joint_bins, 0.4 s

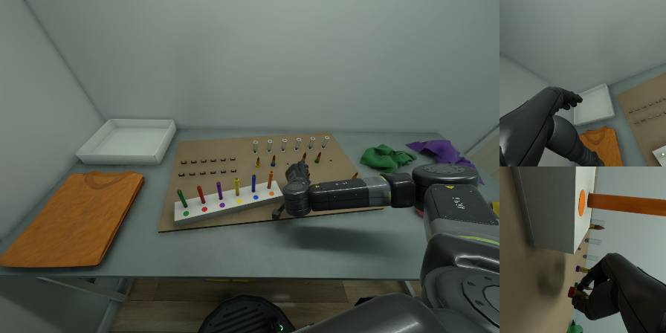R joints 64 58 -96 122 -1 -97 47, 445 -360 853, 16 -81 -56, 99 16 5, 3, tips 16 33 124, 16 57 126, 7 45 64, -10 42 58, -22 41 52. L joints 122 17 -52 58 63 -115 33, 524 152 1372, 0 0 -100, -100 0 0, 96, tips 15 12 123, 21 -106 124, 4 -106 125, -13 -107 122, -28 -104 102. Torso joints 282. Base. Head -17 44. Camera 95 -25 1372, 66 -21 -72, -29 -96 1

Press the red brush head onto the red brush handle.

122 121 121 121 112 120 129 0 128 128 128 128 128 128 128 128 128 128 128 128 128 128 128 128 128 128 128 128 128 128 255 128 128 128 128 128 128 128 128 128 128 128 128 128 128 128 128 128 128 128 128 128
